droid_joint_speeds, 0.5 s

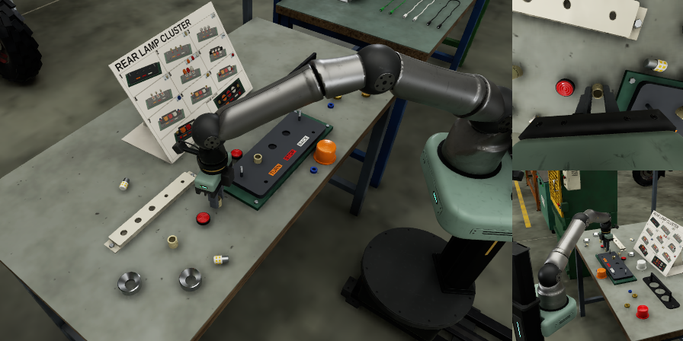R joints -16 60 0 53 0 67 32, 706 194 23, 0 0 -100, -27 -96 0, 21. Torso joints 462. Base. Camera 566 834 810, 5 -69 -73, -100 -7 1

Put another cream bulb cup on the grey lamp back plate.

[0.02, -0.14, 0.00, 0.06, 0.00, 0.08, -0.02, 0.90, 0.000, 0.000, 0.000, 0.000]
